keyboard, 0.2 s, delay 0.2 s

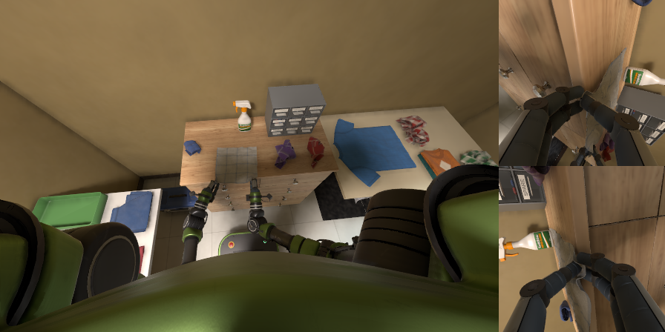R 23 851 346, -6 40 91, 2 92 -40, 0, tips 0 -8 145, 12 2 146, -12 3 147. L -184 848 327, 25 54 80, 16 -84 52, 0, tips 0 4 145, 12 -6 146, -12 -4 147. Base. Camera 1015, 0 89 46, 100 0 0

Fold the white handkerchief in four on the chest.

R> d1 r9 k3 L> r8 s1 k2
